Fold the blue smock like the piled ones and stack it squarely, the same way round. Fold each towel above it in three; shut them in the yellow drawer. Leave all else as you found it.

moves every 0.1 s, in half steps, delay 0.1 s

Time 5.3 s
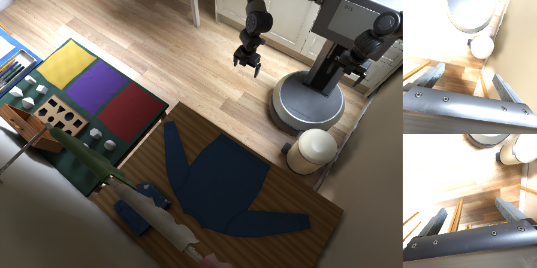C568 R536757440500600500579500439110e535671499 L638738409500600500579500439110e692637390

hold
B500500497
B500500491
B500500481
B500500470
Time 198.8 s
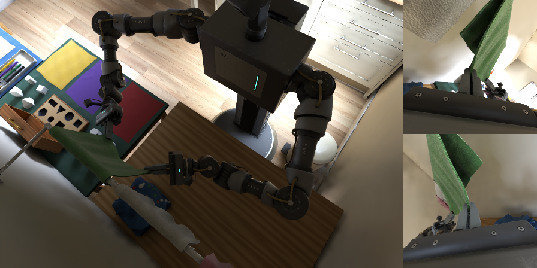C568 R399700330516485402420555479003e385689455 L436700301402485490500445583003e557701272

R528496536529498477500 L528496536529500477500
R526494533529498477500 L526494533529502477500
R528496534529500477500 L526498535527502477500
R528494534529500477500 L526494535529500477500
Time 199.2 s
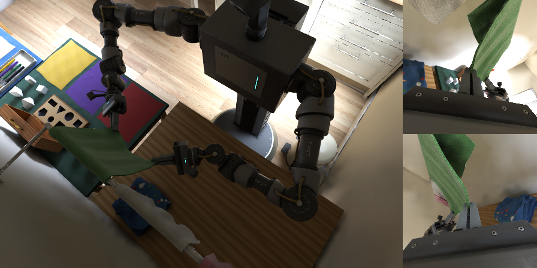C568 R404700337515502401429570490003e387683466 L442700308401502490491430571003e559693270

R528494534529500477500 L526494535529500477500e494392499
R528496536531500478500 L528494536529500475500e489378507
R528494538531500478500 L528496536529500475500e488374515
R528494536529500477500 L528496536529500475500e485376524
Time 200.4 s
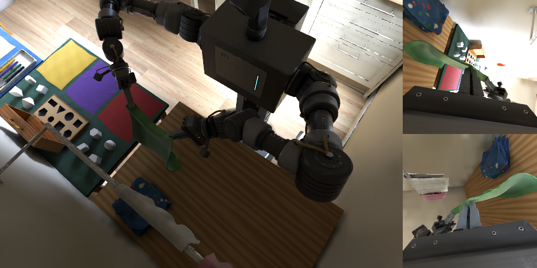C568 R421695359526547416464586537003e392671479 L459695330412547504455414525003e557636281

R528484534525500481500 L528484534525500481500
R528484534525500481500 L528484536525500481500
R530484536525500481500 L530486538525500481500
R535484545525500481500 L535484545525500481500
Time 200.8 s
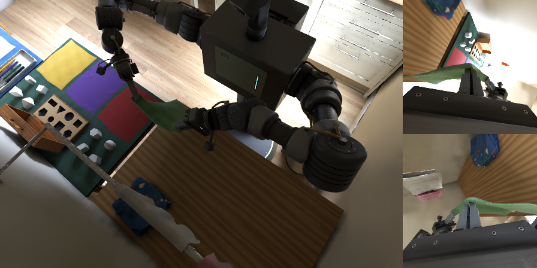C568 R426691366533557424476582551003e392668479 L464692337419557512444418511003e560628285

R542482552525498481500 L540482553525500481500e519464523
R547480558527498481500 L545480560525500481500e521464523
R543482556524500483500 L543482556524502483500e520472519
R528488536516500488500 L528490536516502488500e513486508
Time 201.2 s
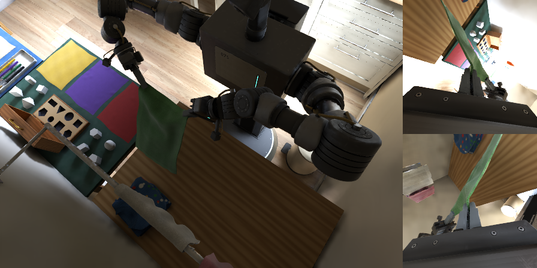C568 R435688377541564435486575565003e394667480 L472688348426564523434425497003e563621290

L510496513
hold
hold
R500500500
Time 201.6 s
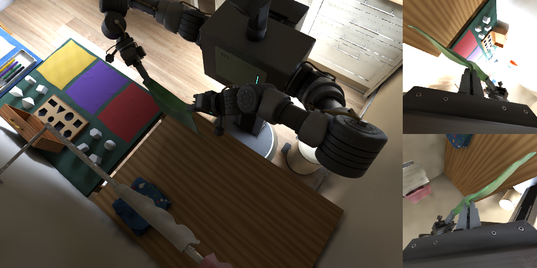C568 R437687380544565438489572568003e394666482 L475687351429565526431428494003e565619291

L502498500
hold
hold
hold
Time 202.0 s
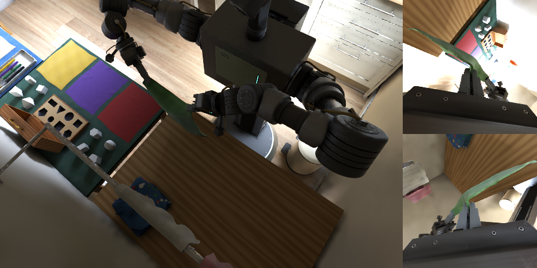C568 R437687380544565438488572568003e394666482 L475687351429565526431428494003e565619291

hold
hold
hold
hold
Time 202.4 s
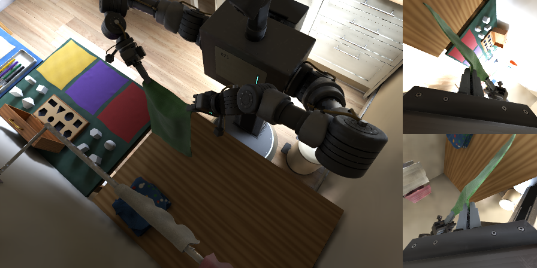C568 R437687380544565438489572568003e394666482 L475687351429565526431428494003e565619291

hold
hold
hold
hold
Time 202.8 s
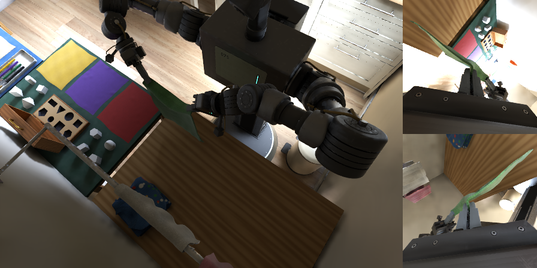C568 R437687380544565438489572568003e394666482 L475687351429565526431428494003e565619291

hold
hold
hold
hold
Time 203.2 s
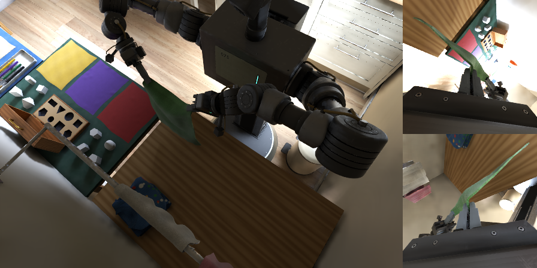C568 R437687380544565438489572568003e394666482 L475687351429565526431428494003e565619291

hold
hold
hold
hold
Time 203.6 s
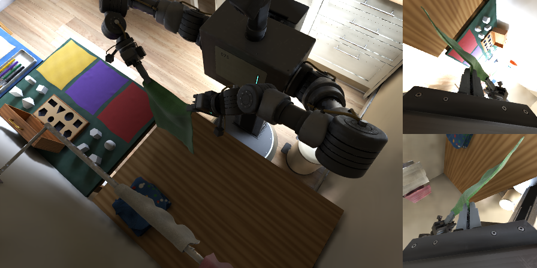C568 R437687380544565438489572568003e394666482 L475687351429565526431428494003e565619291

hold
hold
hold
hold
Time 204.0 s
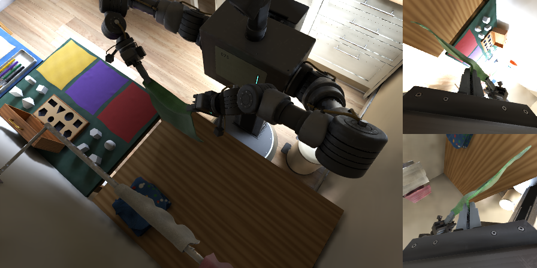C568 R437687380544565438489572568003e394666482 L475687351429565526431428494003e565619291

hold
hold
hold
hold
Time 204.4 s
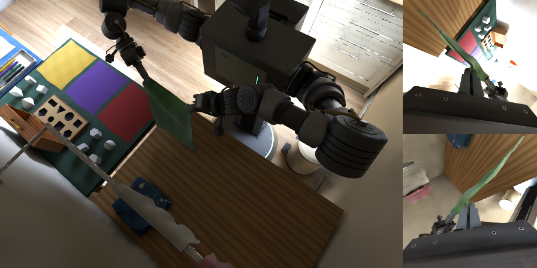C568 R437687380544565438489572568003e394666482 L475687351429565526431428494003e565619291

hold
hold
hold
hold
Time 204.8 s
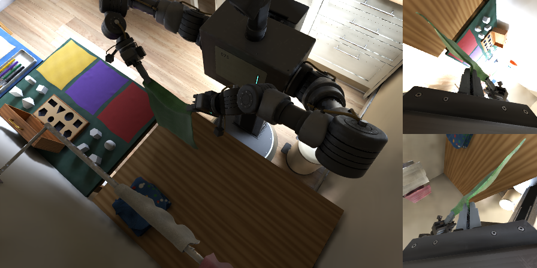C568 R437687380544565438489572568003e394666482 L475687351429565526431428494003e565619291

hold
hold
hold
hold
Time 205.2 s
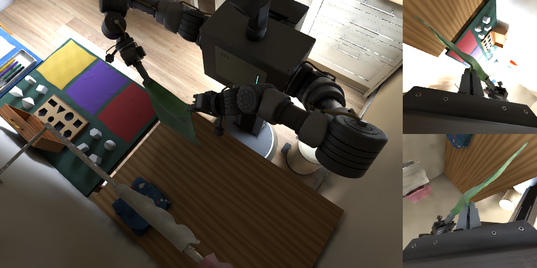C568 R437687380544565438489572568003e394666482 L475687351429565526431428494003e565619291

hold
hold
hold
hold
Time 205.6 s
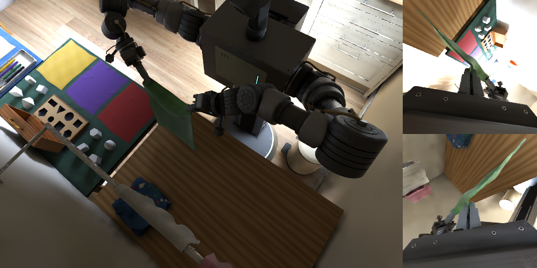C568 R437687380544565438489572568003e394666482 L475687351429565526431428494003e565619291

hold
hold
hold
hold
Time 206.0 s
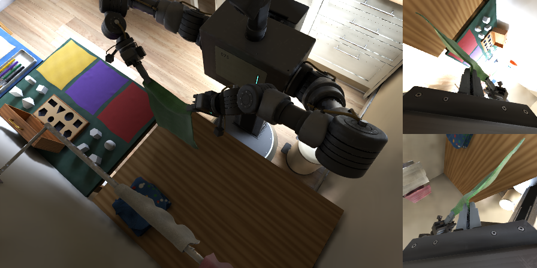C568 R437687380544565438489572568003e394666482 L475687351429565526431428494003e565619291

hold
hold
hold
hold
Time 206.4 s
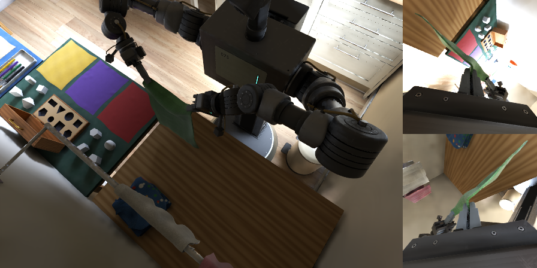C568 R437687380544565438489572568003e394666482 L475687351429565526431428494003e565619291

hold
hold
hold
hold
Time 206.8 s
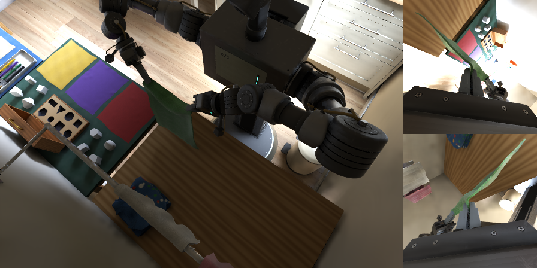C568 R437687380544565438489572568003e394666482 L475687351429565526431428494003e565619291

hold
hold
hold
hold
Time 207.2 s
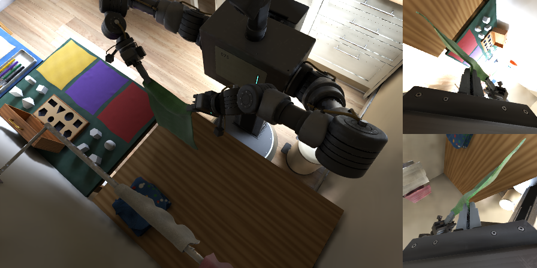C568 R437687380544565438489572568003e394666482 L475687351429565526431428494003e565619291

hold
hold
hold
hold
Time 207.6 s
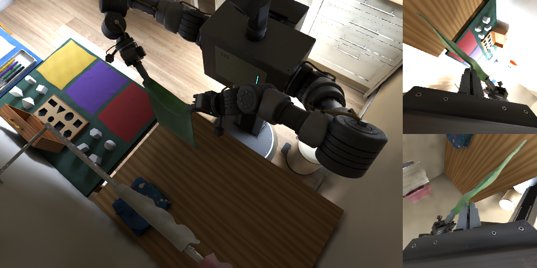C568 R437687380544565438489572568003e394666482 L475687351429565526431428494003e565619291

hold
hold
hold
hold
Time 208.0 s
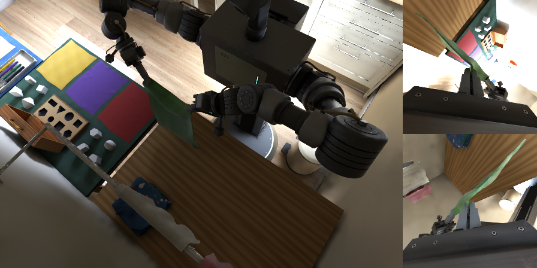C568 R437687380544565438489572568003e394666482 L475687351429565526431428494003e565619291

hold
hold
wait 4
R509510511509500493500 L511510509509500493500
R518520520516500488500 L520520517516500488500
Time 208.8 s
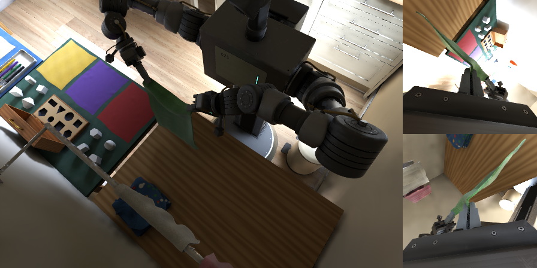C568 R437687380544565438489572568003e394666482 L475687351429565526431428494003e565619291

R521524525520500484500 L526524521520498484500
R521524525520500484500 L526524521520500484500
R521524527520500484500 L525524523520500484500
R519526527520500486500 L524526521518500486500
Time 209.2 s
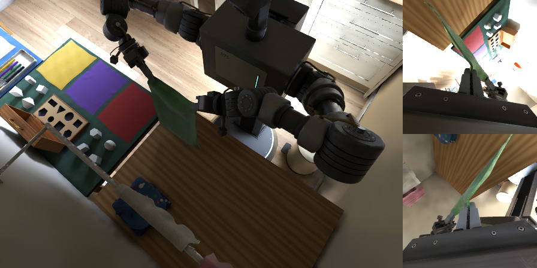C568 R441691384550568446495565576003e394667482 L479691354435568534425436485003e565622288

R510526515513500492500 L515528512511500489500
R502530502 L504530500
R497530496 L499530496
R495532493 L495530493
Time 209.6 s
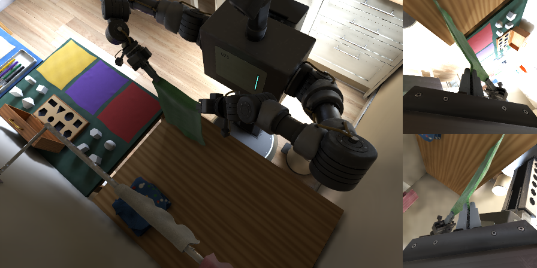C568 R443697388554569452499558582003e394669482 L482697357440569540421443480003e563627285

R488532484 L488532484500500502500
R481534473498500502500e494494485 L481536473e488534482
R476536467 L476538465498500502500e490536481
R474536467498500504500 L474536465
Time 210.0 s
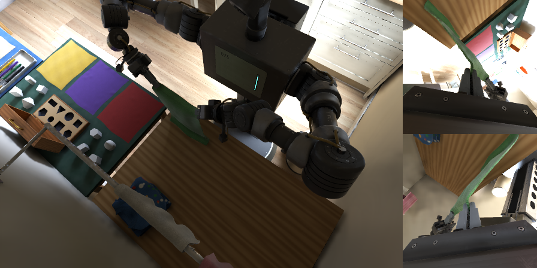C568 R441703385554569452499558581003e393670481 L480704354439569540421442480003e560633282

R474538468 L476536467498500502500
R474538468498502502500 L474538467496498501500
R472542464496502501500 L472542464496498503500
R469546458496500503500 L469548460496500503500
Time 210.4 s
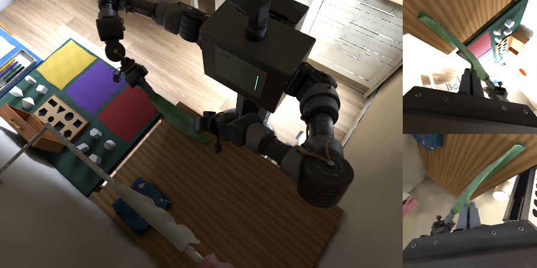C568 R435711378553569451498559581003e391669476 L475711347439569539422441481003e558641278

R465550455496500503500 L467550456498500504500
R465550455496500503500 L466550453498500504500e492546487
R467552458496502503500 L466550453496498503500
R467550458496502503500 L467550458
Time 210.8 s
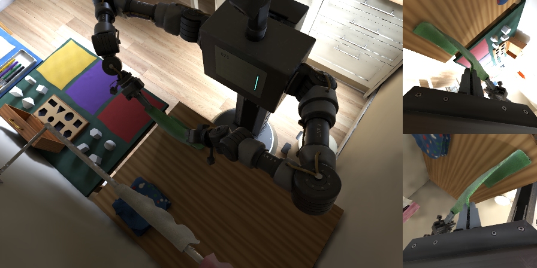C568 R429721369552568449496562579003e388671469 L468721339437568537423438483003e556652274

R467550458498502504500 L467550458496500503500
R465552457498500504500 L467550456496500503500
R467550456496500503500e489508460 L467550456496500503500
R467550456496500503500e489508458 L467552456496500503500
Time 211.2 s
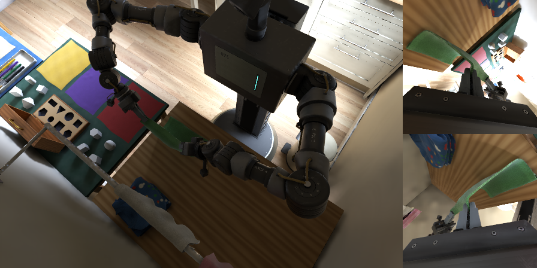C568 R422731360551568447495563577003e386673460 L461731330436568535424436485003e554661272

R467550458496502503500 L467550458496500503500
R469548460496502503500 L469546460
R479532475 L479530473498498502500
hold
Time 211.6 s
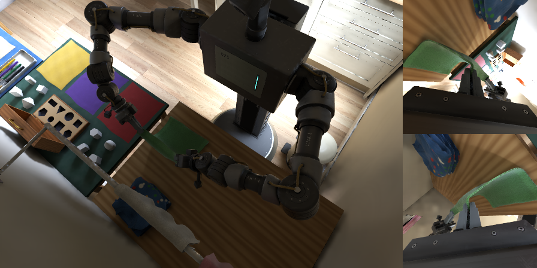C568 R416740352549568445494565576003e384676451 L455741322435568534425435487003e552670272

hold
hold
hold
hold
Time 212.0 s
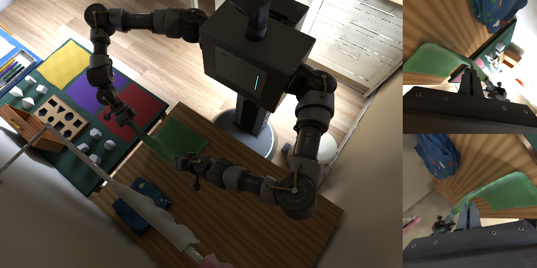C568 R414743350549567444494566575003e384676450 L453743320434568533426434487003e551671272

hold
hold
hold
hold
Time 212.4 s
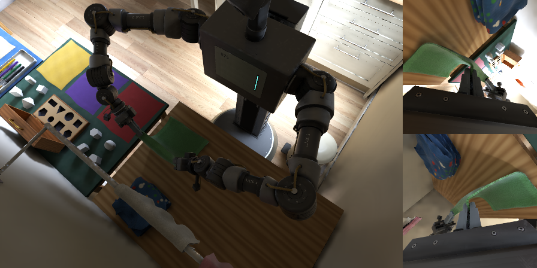C568 R414743350549567445494566575003e384676450 L453743320434568533426434486003e551671272

hold
hold
hold
R500500500
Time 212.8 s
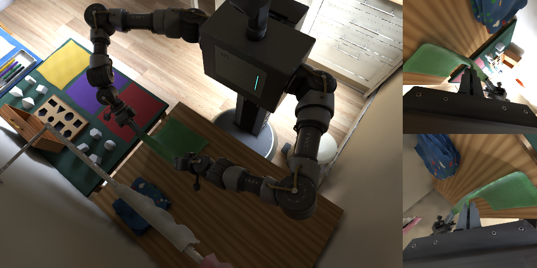C568 R414743350549567445494566575003e384676450 L453743320434568533426434486003e551671272

R495500493 L495500493
R485502478 L485502478
R474502465 L474502467e492498503
R469504460 L471504460e487500504
R469502460 L469504460e487500504
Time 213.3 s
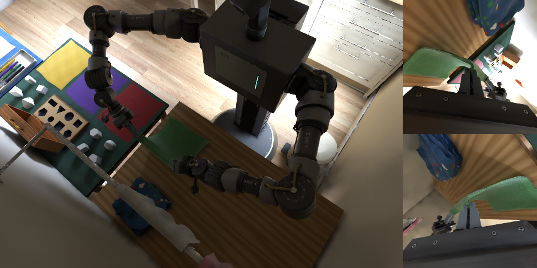C568 R411743347549567445494566575003e384676446 L451743316434568533426434486003e550671272

R470502462 L470502462
R470502462 L470500462
R471502460 L470502462
R476502467 L476502469
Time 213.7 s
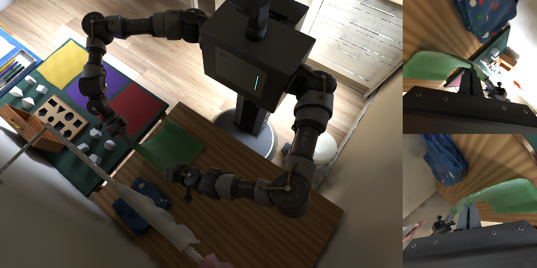C568 R405744339549567445494566575003e383677438 L445744308434568533426434487003e547672273

R486500482 L486500482
R497500496
hold
hold
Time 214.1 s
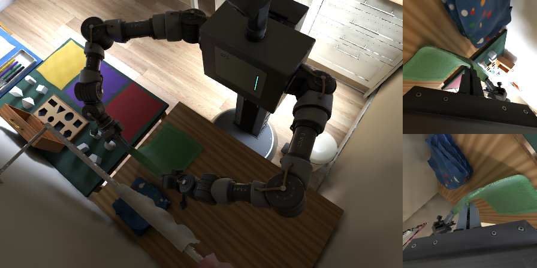C568 R402744334549567445494566575003e384677433 L441745303434568533426434486003e545673274

hold
hold
hold
hold
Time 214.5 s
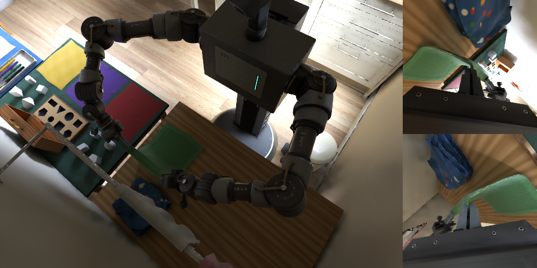C568 R402744334549567445494566575003e384677433 L441744304434568533426434487003e546673274

hold
hold
R495518495502498502500 L495520495498502500500
R489538491501498504500 L489540491496502498500
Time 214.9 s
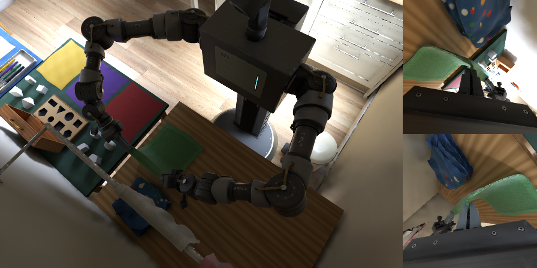C568 R402744334549567445494566575003e384677433 L441744304434568533426434487003e546673274

R485552488503498506500 L485552488495502495500
R485550488501498506500e501512472 L485550488495502495500
R494546497499498508500 L495546495494502499500
R503542504495500507500 L503544504493500505500
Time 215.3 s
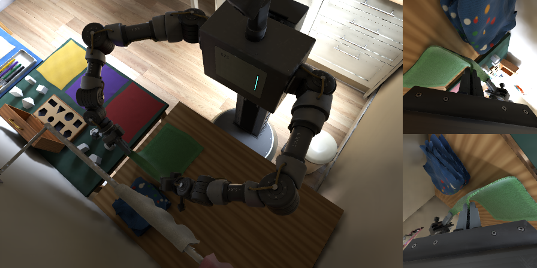C568 R399753332547570446491564576003e384680428 L439753302436570532424436490003e541678276

R509542511493500507500 L509542509491500507500e500526498
R510542513491500507500 L513542512491500507500e502524498
R512540518491500507500 L514540518491500505500
R517536524491500505500 L519538525493500505500
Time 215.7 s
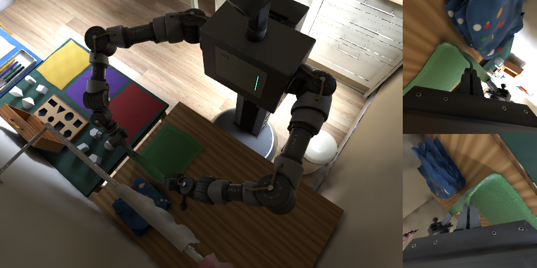C568 R401762334544570444487567573003e384685430 L440762303434569528427432494003e541683276

R523536529491500505500 L523538529491500507500
R525536529491500505500 L525534529491500507500
R524536531493500505500 L524536531493500505500
R524536531496500503500 L522538531496500503500
